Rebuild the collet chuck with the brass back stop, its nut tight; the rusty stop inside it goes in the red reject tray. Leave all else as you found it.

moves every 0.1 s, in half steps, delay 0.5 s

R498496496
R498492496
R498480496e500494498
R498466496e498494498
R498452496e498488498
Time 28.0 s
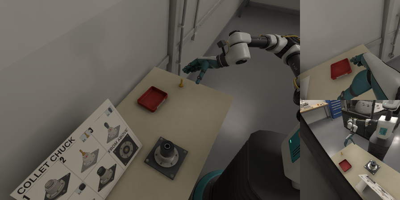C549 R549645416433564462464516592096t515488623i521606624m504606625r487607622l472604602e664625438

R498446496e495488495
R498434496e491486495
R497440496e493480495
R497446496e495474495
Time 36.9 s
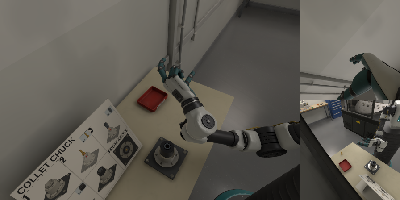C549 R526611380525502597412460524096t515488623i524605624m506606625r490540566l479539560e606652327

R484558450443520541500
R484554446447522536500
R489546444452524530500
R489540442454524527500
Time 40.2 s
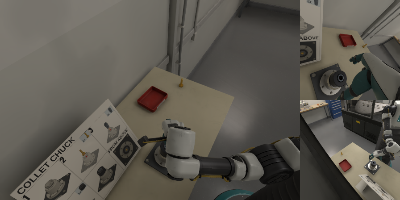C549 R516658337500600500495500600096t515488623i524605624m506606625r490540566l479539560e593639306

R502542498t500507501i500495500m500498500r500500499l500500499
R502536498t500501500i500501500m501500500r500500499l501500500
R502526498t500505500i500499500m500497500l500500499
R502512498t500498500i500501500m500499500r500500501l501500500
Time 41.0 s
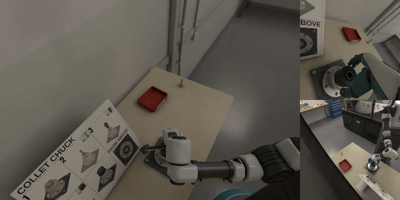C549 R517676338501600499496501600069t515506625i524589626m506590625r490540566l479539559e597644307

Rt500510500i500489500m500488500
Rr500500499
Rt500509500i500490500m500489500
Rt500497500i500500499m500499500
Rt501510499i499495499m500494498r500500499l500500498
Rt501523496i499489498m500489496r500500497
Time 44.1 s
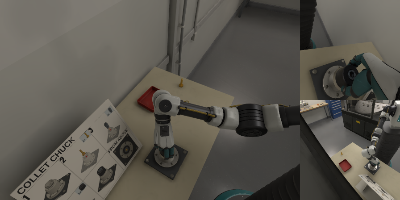C549 R517677338500600499517499402052t515512624i524579625m506579625r490543556l478542551e584627339

R504494500500506500500t500504500i500498500m500498500
R504494500500508500500t500498500i500502500m500501500
R502494500500512500500t501496500i500503500m500503500
R502496500502538500500t501494500i500506500m500507500r500500501l500500501
R502496498502566500500t501494500i500507500m501508500r500500503l501498503
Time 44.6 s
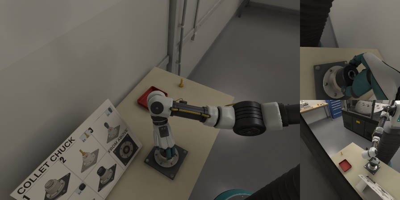C549 R517677338500600500524500403052t514512624i524579625m506579625r490543556l478542551e582625338

R504496498500584500500t501497500m501505500r500499504l501497504
R502496496498598502500t501500500i500502500r500498507l500499504
R502496496500610502500m500499500l500499502
R503498494500616500500i500499500r500500503l500500502
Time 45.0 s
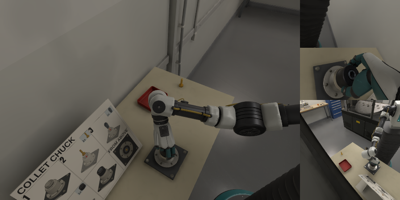C549 R517677339500600499516499401058t514509624i524582625m506582626r490543556l478542551e586629340

R501496494498618500500r500500502
R500498496500618500500r500500502l501500502
R500498498500616500500
R500498498502618500500l500500502
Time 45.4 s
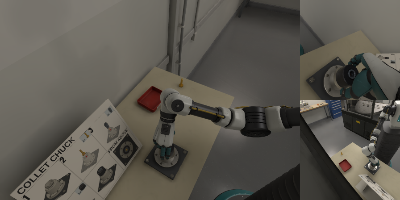C549 R517677339500600500456500410068t515505624i524588625m506588626r490541562l478540555e603645345

R500496498502618500500r500500501l500500502
R502498496502618498500
R502498496502616498500
R500498496502618496500
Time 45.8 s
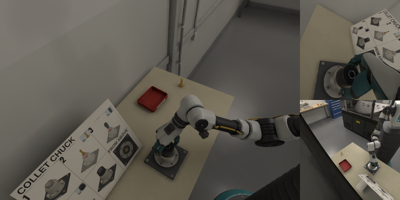C549 R517677339500600499404500471067t515506624i524587625m506587626r490540565l478540557e614655334

R500496496502616496500t500505500i500495500m500495499
R500496496502618498500
R500496496502604498500t500505500i500495500m500495500
R502494496502564498500t500505500i500495500m500495500
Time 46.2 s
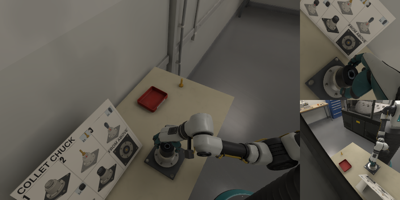C549 R517677339500600498414501550067t515506624i524587625m506587626r490540566l478539559e612655315

R502494498
Rt500501500i500499500m500499500
R504496498500500498500t501510499i499496499m500496499r500500498l501500499
Rt501520498i499492499m500492498r500500497l501500497
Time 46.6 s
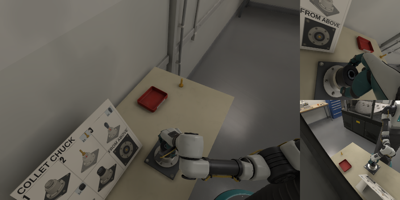C549 R517677339499600499477501597058t515510624i524583625m506583625r490540566l478539560e600646308

Rt501524497i499489499m500489498
R502496498500466500500t501522497m500490498r500500497
R502496498500422500500i499488499m500489498r500500497l501500498
R502498498500390502500t501519497i499489499m500490498l501500498
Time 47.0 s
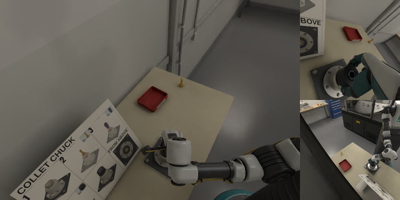C549 R517677339499600499495501600056t515511624i524581626m506581625r490540566l478539560e597644307

R502498498500382502500t501518497i499490499r500500497l500500498
R502498498502380502500t500517498m500491499l500500498
R500498498502382502500t500516498i499491499m500492499r500501497l500500498
R500498496500384502500t499515498r500501497l500501498
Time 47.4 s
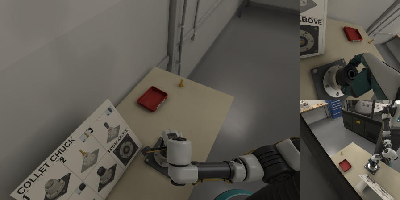C549 R517677339500600499480501598052t515513625i524580625m506580625r490540563l479540557e602648308

R502498496500384500500t499514498i499492499l500501498
R502498496498384500500m500493498r500501498
R502498498498382500500l500501499
R502498498498380500500r500501499l500501499
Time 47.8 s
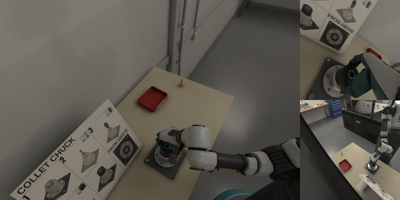C549 R517677339500600500415500553053t516513624i524580625m506580625r490540560l479540554e613656317

R504498498498380500500
R504498498498382500500t500516498m500492499r499502499
R502498498498384500500
R502498498498394498500
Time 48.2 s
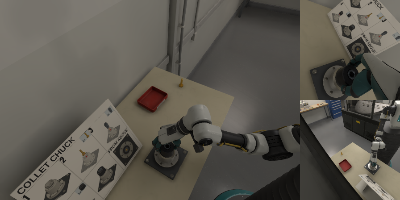C549 R517677339500600501403500475053t515513624i524580625m506580625r490541557l478541552e613654337

R502498498498408498500
R504498498500418498500
R504496498500436500500t500509499i499495499m500496499
Rt500501500i500499500m500499500
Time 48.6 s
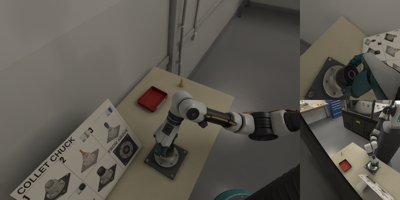C549 R517677339499600501453500412053t515513624i524581625m506580625r490543556l478542551e599642344

R504496498500508498500t500498500i500502500m500502500
R504496498500544498500t499496500i500504500m500504500
R504496498500568500500t500494500i500506500m500506500r500499502l500499501
R504496498500584500500i500505500r500498504l500499504
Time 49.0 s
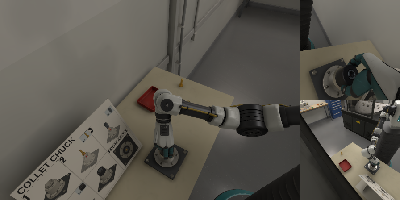C549 R517677339499600500514500401053t516513624i524581625m506580625r490543556l478542551e584627339

R504496497500600500500t500497500r501496505l501497504
R502496496500612500500r500498506l501499505
R503496494498618500500i500499500r500500504
R501496494498618502500m501500500r500501503l500500503
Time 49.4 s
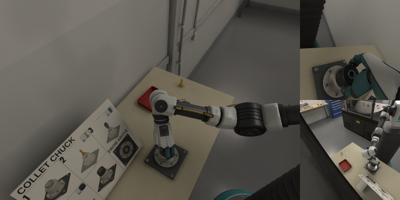C549 R517677339500600500503500400059t515510624i524584625m506584625r490543556l478542551e590634342

R500498496500616502500r500500502l501499502
R500498498500618500500r500500502l500500502
R500498498502616498500r500500502
R500498498502614498500l500500501
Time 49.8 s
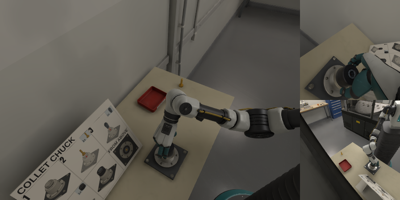C549 R517676339500600500437501423067t515506624i524588625m506587625r490540562l478539556e607648344

R502498496502616498500
R502496496502616498500
R500498496502618498500
R500498496502620496500t500506500i500494500m500495500
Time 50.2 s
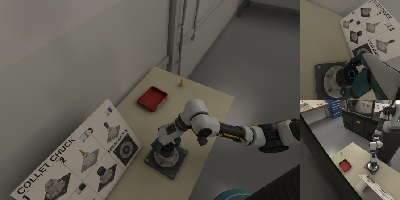C549 R517676339500600498400500493066t515506624i524587625m507587625r490540565l479539559e614656328

R500496496502620496500
R500494498502602498500i500494500m500495500
R502494498502558498500t500505500i500496500m500495500
Rt500502500i499499500m500499500
